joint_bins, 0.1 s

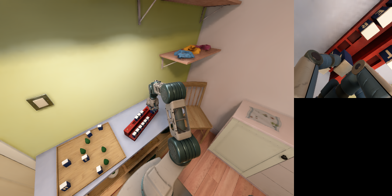R joints 87 -64 32 92 3 47 -43, 491 -356 914, 12 -8 -99, 95 31 9, 19, tips 0 -18 157, -23 0 98, 0 20 159, -21 0 125. Torso joints 591. Base. Camera 7 108 1576, 61 -50 -62, -64 -77 0

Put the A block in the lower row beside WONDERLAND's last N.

129 128 129 129 126 125 129 7 128 128 128 128 128 128 128 128 128 128 128 128 128 128 128 128
